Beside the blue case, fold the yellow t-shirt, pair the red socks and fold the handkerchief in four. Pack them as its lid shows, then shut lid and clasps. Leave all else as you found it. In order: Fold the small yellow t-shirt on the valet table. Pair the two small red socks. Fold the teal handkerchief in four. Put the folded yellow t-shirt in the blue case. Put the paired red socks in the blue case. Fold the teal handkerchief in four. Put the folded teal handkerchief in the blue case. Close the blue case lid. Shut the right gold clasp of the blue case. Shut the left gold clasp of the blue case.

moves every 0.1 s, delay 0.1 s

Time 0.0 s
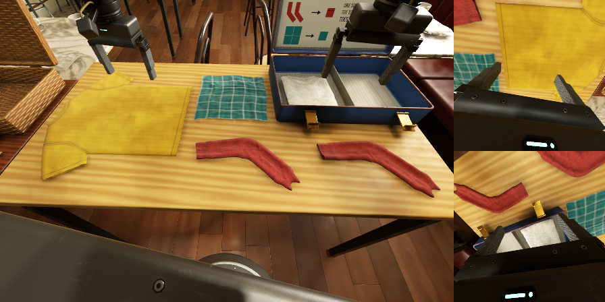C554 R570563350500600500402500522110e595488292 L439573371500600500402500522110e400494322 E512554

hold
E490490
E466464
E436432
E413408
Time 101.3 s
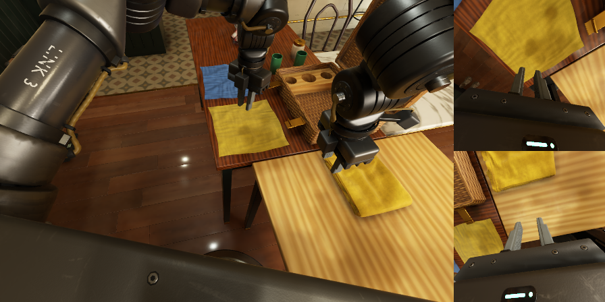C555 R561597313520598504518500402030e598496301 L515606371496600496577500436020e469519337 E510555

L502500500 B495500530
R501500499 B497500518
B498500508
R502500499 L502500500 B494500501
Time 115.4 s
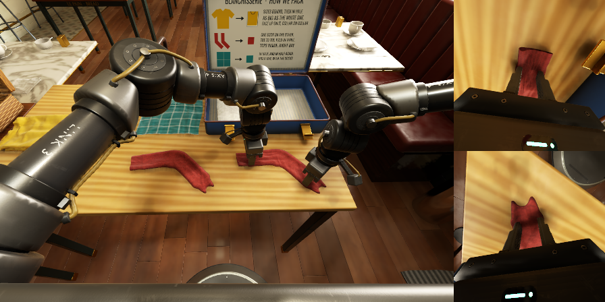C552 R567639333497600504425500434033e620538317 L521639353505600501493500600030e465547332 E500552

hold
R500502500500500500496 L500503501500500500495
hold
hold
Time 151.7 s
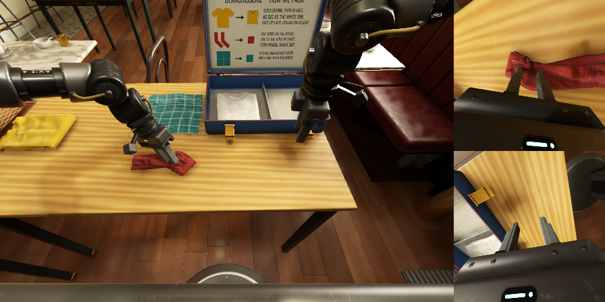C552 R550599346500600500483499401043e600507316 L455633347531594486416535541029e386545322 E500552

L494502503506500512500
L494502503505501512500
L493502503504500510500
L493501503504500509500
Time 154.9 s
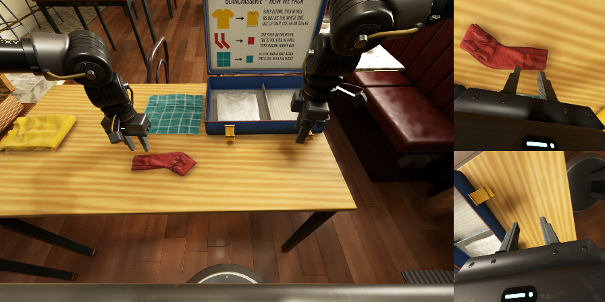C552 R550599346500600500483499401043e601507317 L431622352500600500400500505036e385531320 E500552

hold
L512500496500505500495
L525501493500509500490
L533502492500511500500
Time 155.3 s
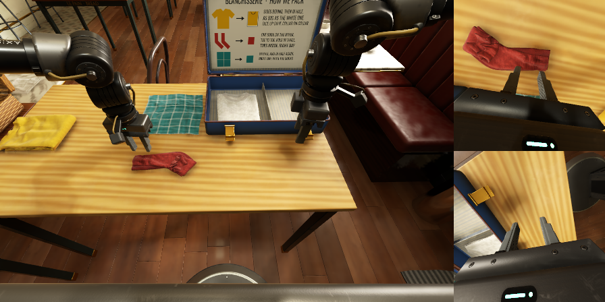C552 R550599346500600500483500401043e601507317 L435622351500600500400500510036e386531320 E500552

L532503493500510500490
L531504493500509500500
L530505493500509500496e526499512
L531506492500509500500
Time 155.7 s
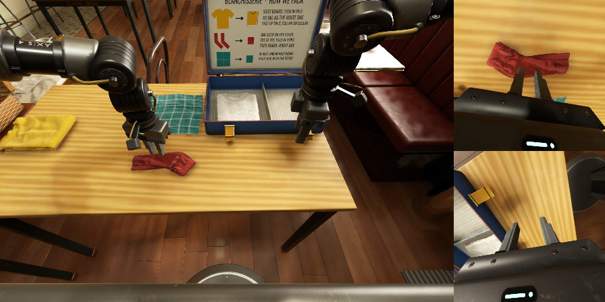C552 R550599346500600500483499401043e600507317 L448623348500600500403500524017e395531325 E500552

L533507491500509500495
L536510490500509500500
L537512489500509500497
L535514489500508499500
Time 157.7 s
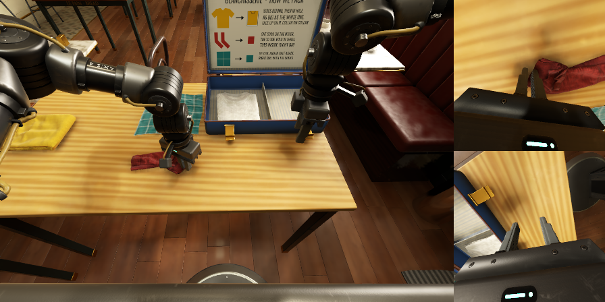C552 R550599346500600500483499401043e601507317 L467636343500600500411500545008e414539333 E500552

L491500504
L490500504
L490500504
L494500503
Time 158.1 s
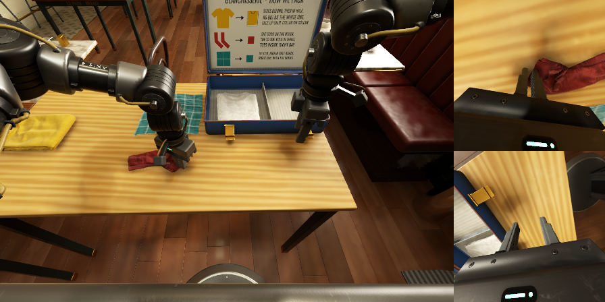C552 R550599346500600500483499401043e600507317 L463636345500600500411500545008e411539332 E500552

hold
hold
hold
L496500502
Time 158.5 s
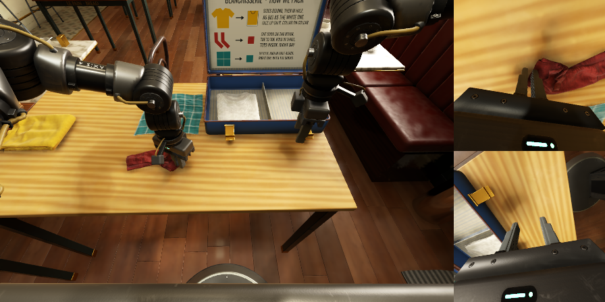C552 R550599346500600500483499401043e600507317 L462636346500600500411500545008e409539332 E500552

L492500504
L490500505
L490501504
L490501504
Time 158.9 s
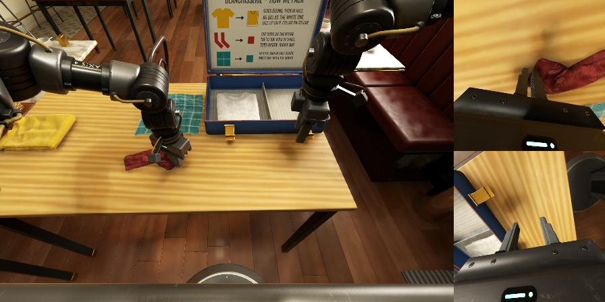C552 R550599346500600500483499401043e601507317 L459636347500600500411500545008e407539331 E500552

L491500504
L491500504
L491500504
L491500504
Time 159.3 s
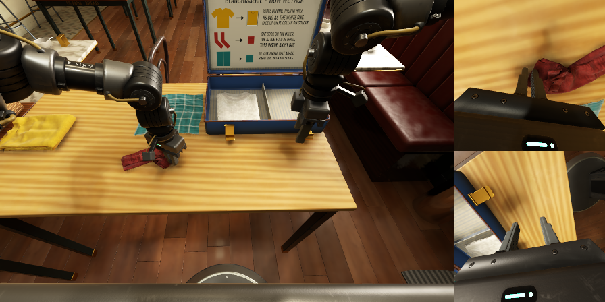C552 R550599346500600500483499401043e600507317 L455636349500600500411500545008e404539330 E500552

L491500504
L491500504e495497498
L491500504e495496498
L491500504
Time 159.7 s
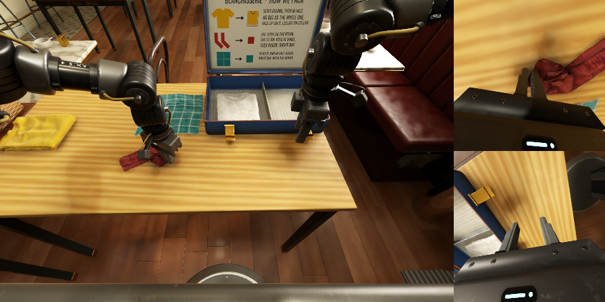C552 R550599346500600500483499401043e601507317 L451637351500600500411500545008e402539330 E500552

L490500504
L490500504
L491499504
L492499503500499500500
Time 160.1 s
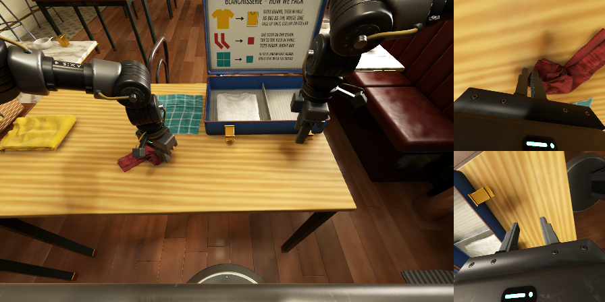C552 R550600346500600500483499401043e600507317 L447637352500600500411500545008e399539329 E500552

L494497503500498500504
L495495503500497500500
L496491503500496500508
L495489503500494500500
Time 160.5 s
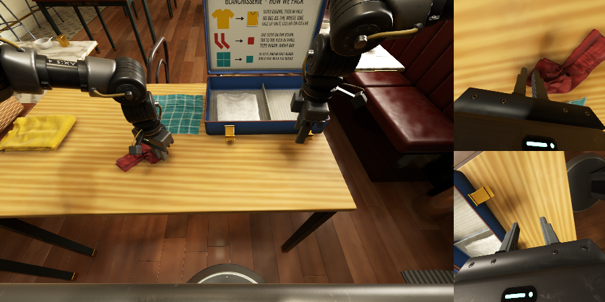C552 R550599346500600500483499401043e600507317 L445635354500600500409500542017e397539328 E500552

L495487502500493500505
L494488501500492500500
L494488500500492500504
L492488499500492500500
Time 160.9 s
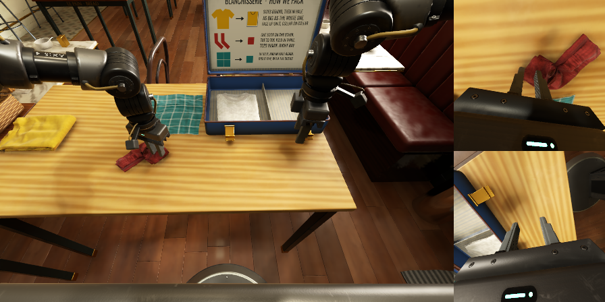C552 R550599346500600500483499401043e600507317 L442630355500600500405500532026e395536326 E500552

L489488498500491500505
L485489496500490500500
L483489495500489500505
L482488494500488500500
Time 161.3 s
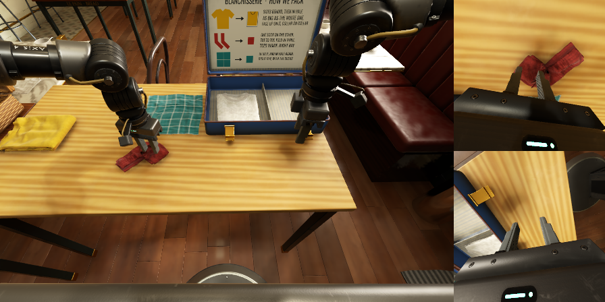C552 R550599346500600500483499401043e600507317 L437626354500600500402500519035e391534324 E500552

L482489494500488500500e486491489
L488493496500493500500e492494493
hold
hold
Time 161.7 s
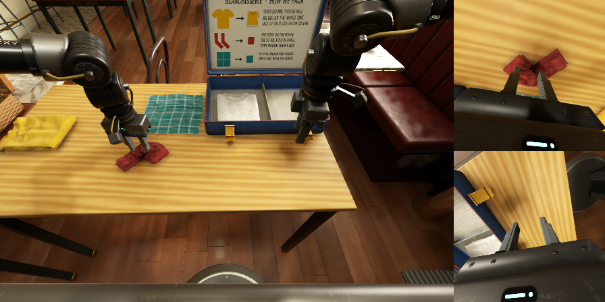C552 R550599346500600500483499401043e601507317 L431622352500600500400500506036e385531320 E500552

hold
hold
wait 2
L501500500499506502500
L502501500498513504500
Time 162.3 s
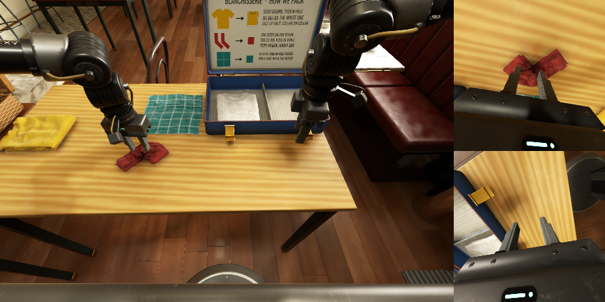C552 R550599346500600500483499401043e601507317 L431622352500600500400500507036e385531319 E500552

L502502501498517505500
L502502501498518505500
L502502501498518505500
L501502500498518505500e519489507
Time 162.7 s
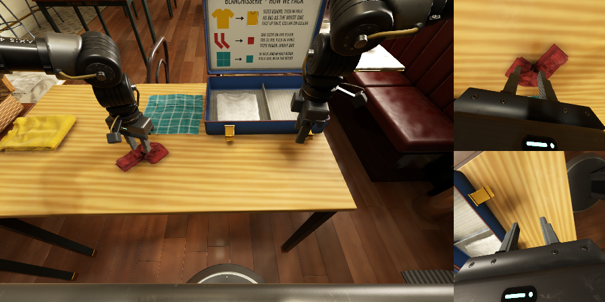C552 R550599346500600500483499401043e600507317 L432623352494600498404495528036e390530322 E500552

L501502501498517505500e520485506
L502501501498517505500
L502501501498517504500
L501502501498517505500
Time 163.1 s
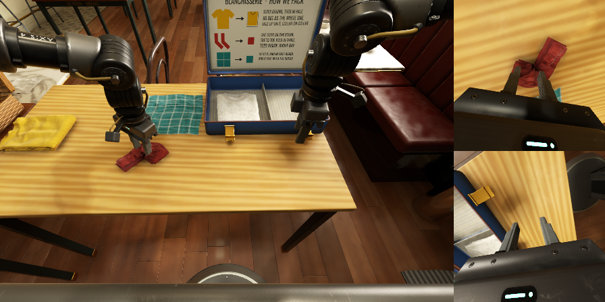C552 R550599346500600500483499401043e600507317 L433624352485599497417489554036e399526326 E500552

L501502501498518505500
L502502501498518505500e517495505
L502501501498517505500
L503501501498517505503
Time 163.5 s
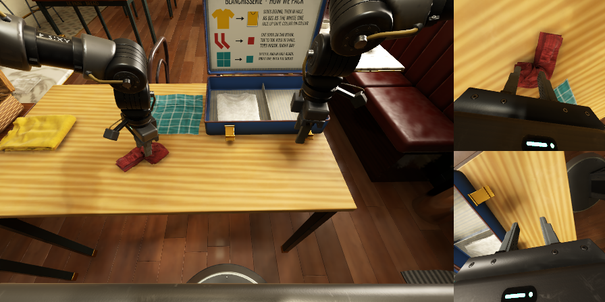C552 R550599346500600500483499401043e601507317 L433625353479598499432486572036e404525327 E500552

L502502501498517505500
L502503502498517504500
L502502502498517504500
L502502501498517505500
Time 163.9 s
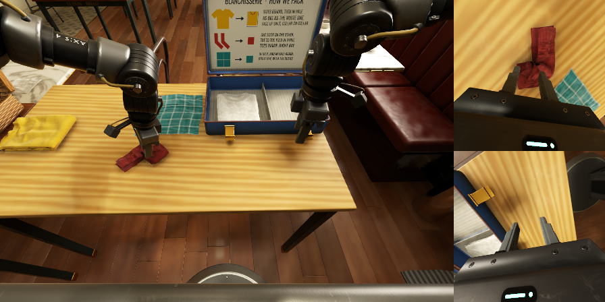C552 R550599346500600500483499401043e600507317 L434625354472596502452484586039e410524329 E500552

L502501501498518505500
L502502502498518505500
L502501502498517505500
L502502502498517505500e514497502
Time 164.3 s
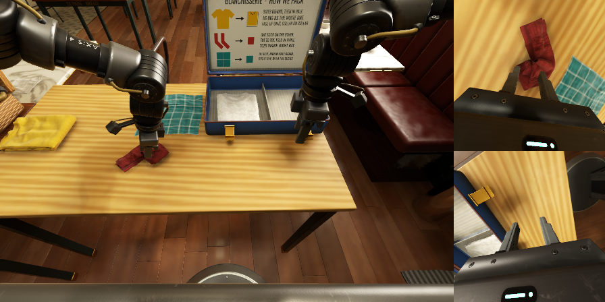C552 R550599346500600500483499401043e600507317 L435626354467594507477484596039e414524330 E500552

L502502502498517505500
L502502502498517505500
L503501502498517505500
L502502502498518505500
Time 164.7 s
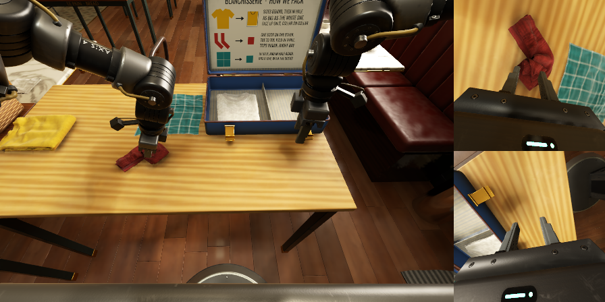C552 R550599346500600500483499401043e600507317 L436627355463592513502487599039e420523331 E500552

L503502502498518504500
L503502502498517504500
L503501502498517505500
L503501502498517505500e510497500
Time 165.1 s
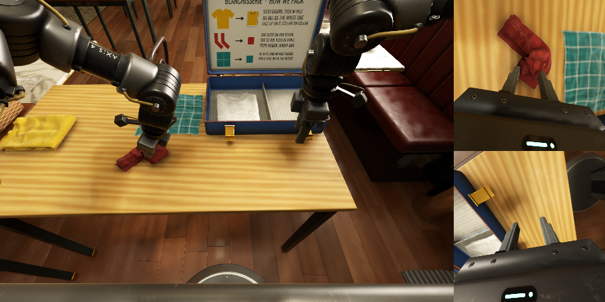C552 R550599346500600500483499401043e600507317 L437628356461590520528491596039e423523331 E500552

L503502502498517505500
L503502502498517505500
L503501502498517505500
L503501502498516504500
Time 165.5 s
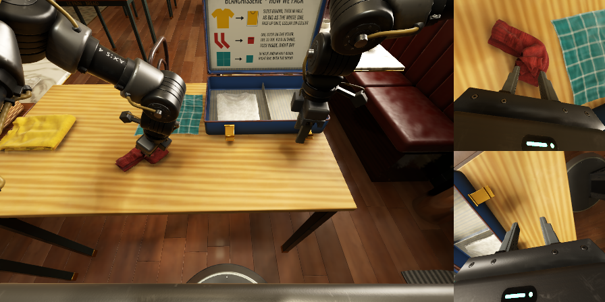C552 R550599346500600500483499401043e600507317 L438628357460587528551496586039e427522331 E500552

L502501501499510502500
L500501500499504501500
L500500500
L500500500500500500500
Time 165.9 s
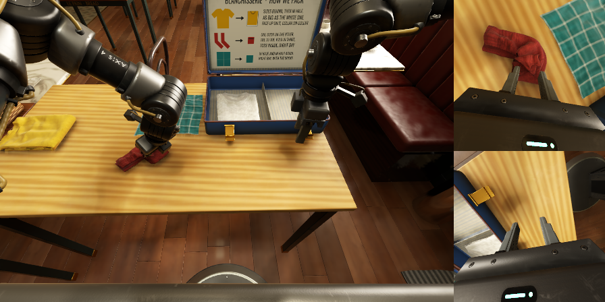C552 R550599346500600500483499401043e600507317 L439629357461587532564500577039e427522332 E500552

L500500500500499500506
L498502501500495500500
L496504502501491500511
L496505503501490500500
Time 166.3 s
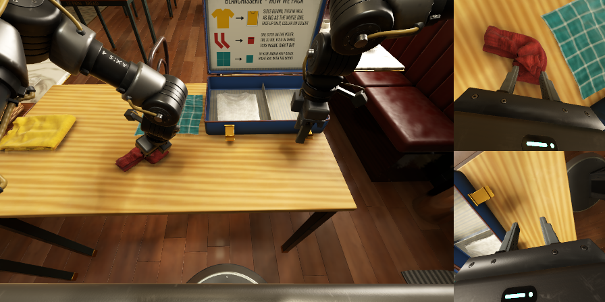C552 R550599346500600500483499401043e600507317 L439629358460587531562501578045e428523332 E500552

L496505503500489500504
L496505503500489500500
L496505503500490500500
L497506502500493500500
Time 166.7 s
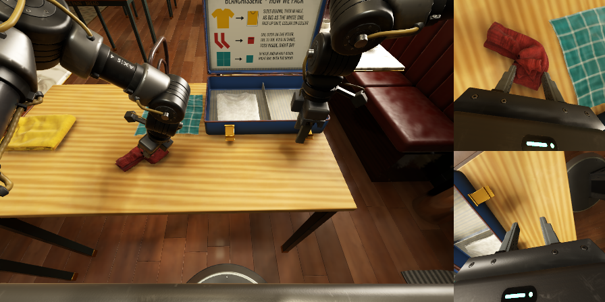C552 R550599346500600500483499401043e600507317 L437631359456586525549500587054e429526333 E500552

L498507501
L498508501
L498507500
L499504500
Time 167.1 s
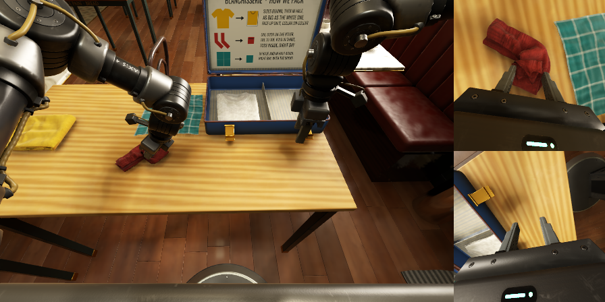C552 R550599346500600500483499401043e600507317 L436634360455586522544500590054e429529333 E500552

hold
L500500500
L500500500500500500494
hold
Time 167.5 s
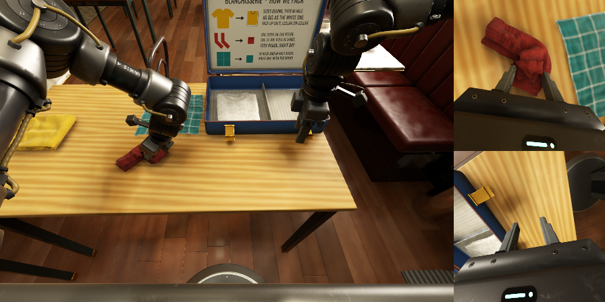C552 R550599346500600500483499401043e600507317 L436635360455586522544500590054e429530334 E500552

hold
hold
L500500500500500500494
hold
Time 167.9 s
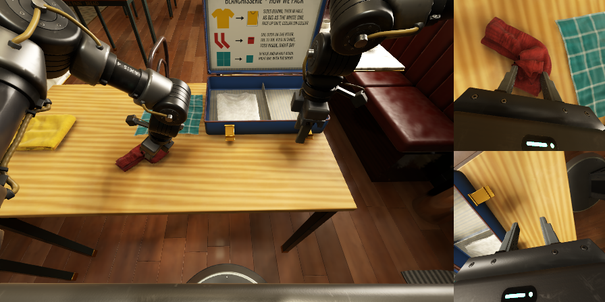C552 R550599346500600500483499401043e600507317 L436635360455586522544500590048e429530334 E500552

hold
hold
L500500499501500500494
Le501498500
hold
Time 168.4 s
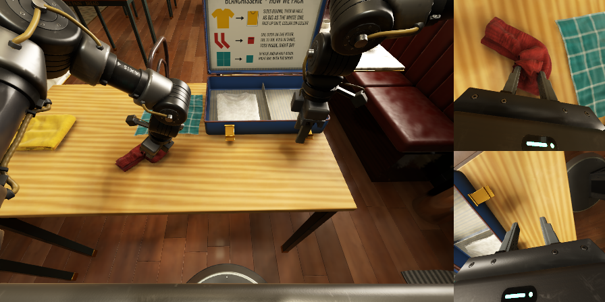C552 R550599346500600500483499401043e600507317 L436635360455586522544500590036e429530334 E500552

hold
hold
L500500500500500500494
hold
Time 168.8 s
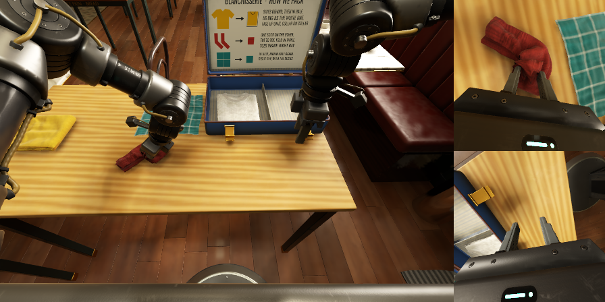C552 R550600346500600500483499401043e600507317 L436636360455586523544499590036e429530334 E500552

hold
hold
L500500500500500500494
hold
hold
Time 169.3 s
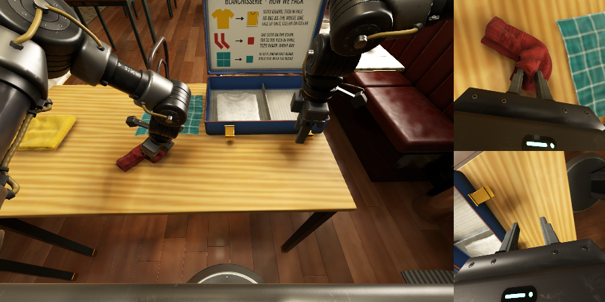C552 R550599346500600500483499401043e600507317 L436636360455586523544499590024e430530334 E500552

hold
L500499500500500500494
hold
hold
hold
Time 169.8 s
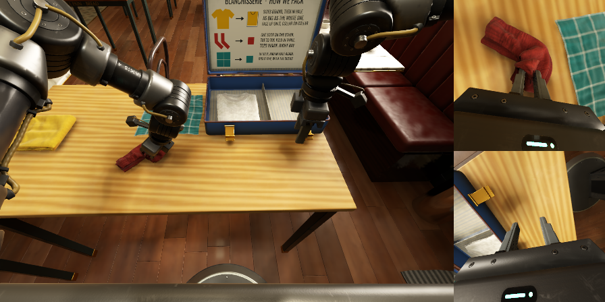C552 R550599346500600500483499401043e600507317 L436635360455586523544499590018e430530334 E500552

L499500500500500500494
hold
hold
hold
L500500500500500500495
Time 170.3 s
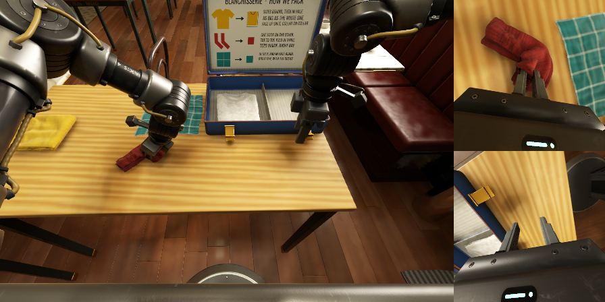C552 R550599346500600500483499401043e600507317 L436635360455586522544499590013e429530334 E500552

hold
hold
hold
L500500500500500500495
L500500500500500500495
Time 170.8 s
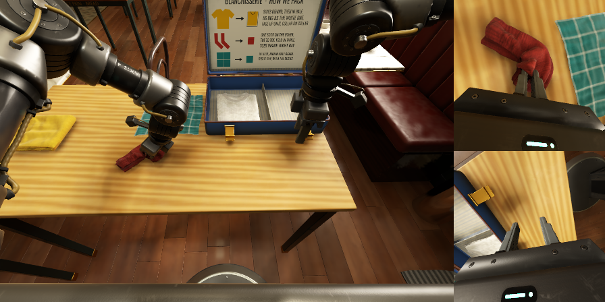C552 R550599346500600500483499401043e600507317 L436635360455586522544499590009e429530334 E500552

hold
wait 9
L501495499
L502491499499500500500
L502489498
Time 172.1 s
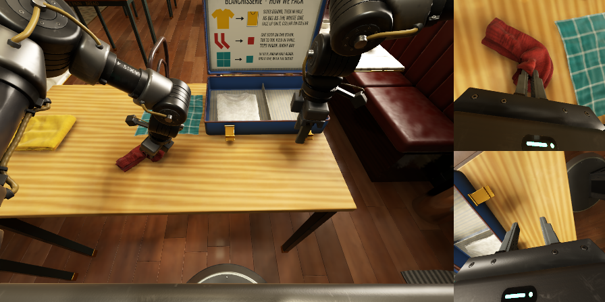C552 R550599346500600500483499401043e601507317 L436634360455586522544500590008e429529333 E500552

L503490497
L504491497500501499500
L505491497
L505492495
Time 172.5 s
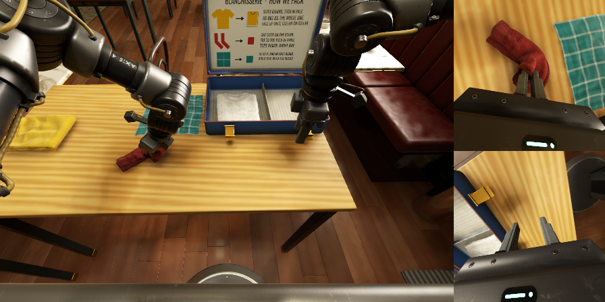C552 R550599346500600500483499401043e600507317 L437630359456587522545500590008e429526333 E500552

L506493494501501500500
L508494494502503499500
L510494493502505498500
L512494491503506498500e504490497
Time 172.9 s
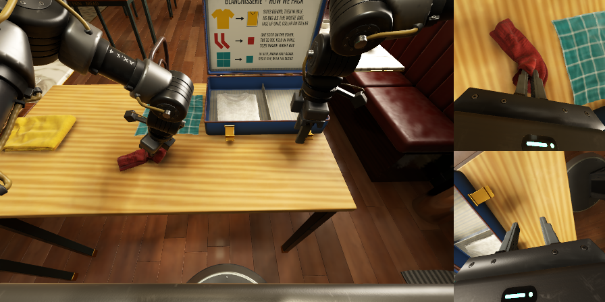C552 R550599346500600500483499401043e600507317 L440627356457587525547498588008e430523332 E500552

L512495490503506498500e506491497
L512497490502505498500
L513499490501504499500
L513501491501504500500
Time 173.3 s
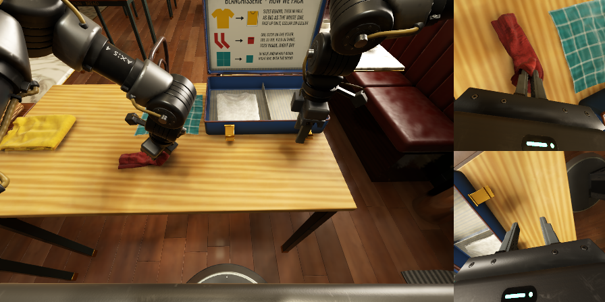C552 R550599346500600500483499401043e600507317 L445625352462587531554494584008e431520331 E500552

L513502491500504500500
L513503490499503500500
L513504489499503501500
L513506489499502502500
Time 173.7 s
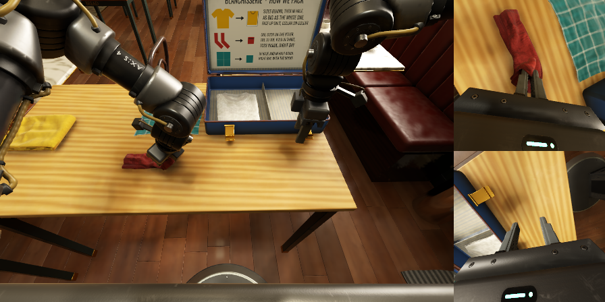C552 R550599346500600500483499401043e600507317 L451626348463587533558494581008e437520331 E500552

L513507490498502502500
L508505494
L503502498
L500500500
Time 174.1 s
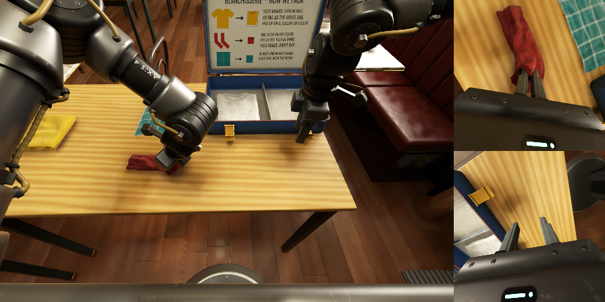C552 R550599346499600500483499401043e600507317 L455628345462587532560497580008e443523332 E500552

hold
hold
L505502497
L509505495
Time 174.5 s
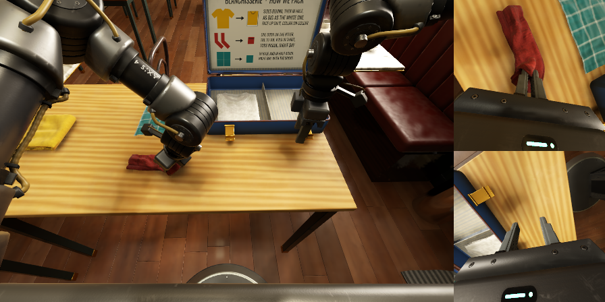C552 R550599346500600500483499401043e600507317 L455628345462587532560497580008e443523332 E500552

L510507494
L509507495
L508506495
L508506496
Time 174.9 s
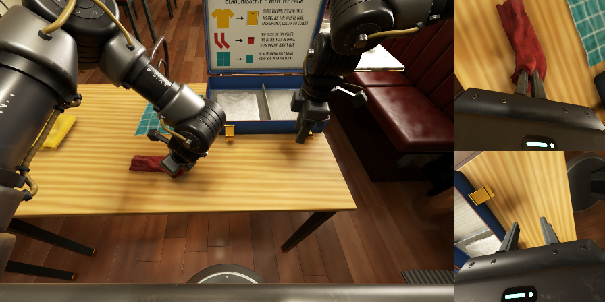C552 R550599346500600500483499401043e600507317 L459631343462587532560497580008e447525332 E500552

L507506496
L506507497
L506506497
L505505498501500500510
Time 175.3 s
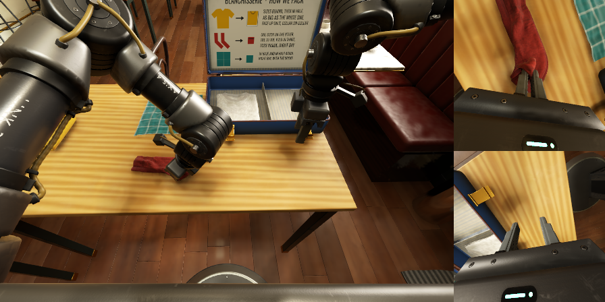C552 R550599346500600500483499401043e600507317 L462634341462587532560497580008e451528332 E500552

L503503499501500500506
L501502499500500500500
hold
hold
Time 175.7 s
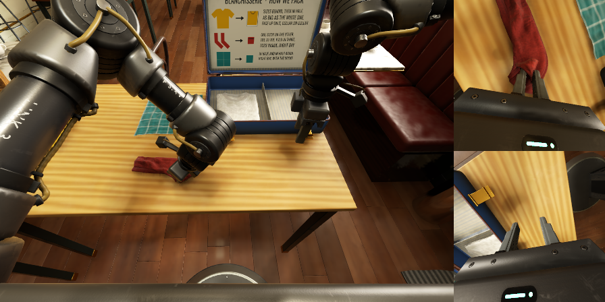C552 R550599346500600500483499401043e600507317 L463635341462587532559496580014e453530332 E500552

hold
L500500500500500500506
hold
hold
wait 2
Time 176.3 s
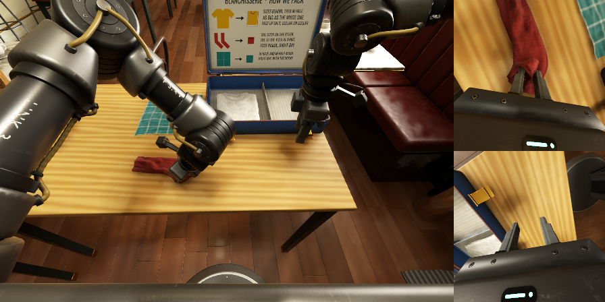C552 R550599346500600500483499401043e600507317 L463635341462587532559496580020e453530332 E500552

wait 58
L500498500
L500496499
L500495499
L501495499
L501497499
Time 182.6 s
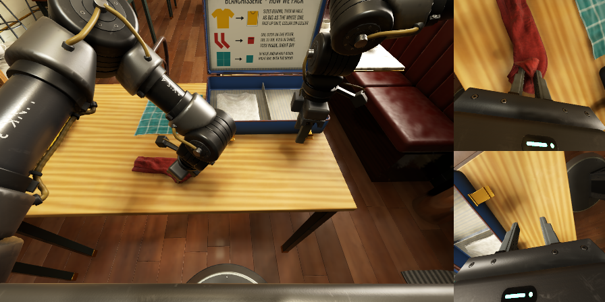C552 R550599346500600500483499401043e600507317 L463634340462587532559496580020e453529332 E500552

hold
hold
hold
L500500500500500500493
L500501500500501500490
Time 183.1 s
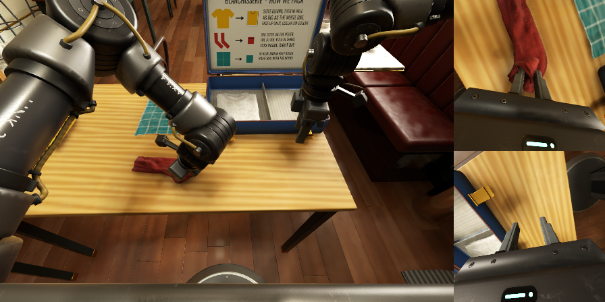C552 R550599346500600500483499401043e600507317 L463633340462587532559496580020e453528332 E500552

L500501500500501500491
L500500499500500500497
Le503497499
hold
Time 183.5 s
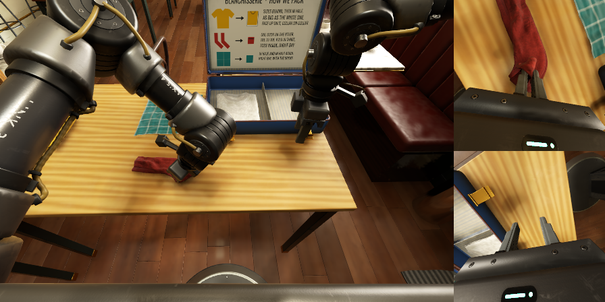C552 R550599346500600500483499401043e600507317 L463633340462587532560496580009e453528332 E500552

hold
hold
L499500500500500500495
L499500500500500500495
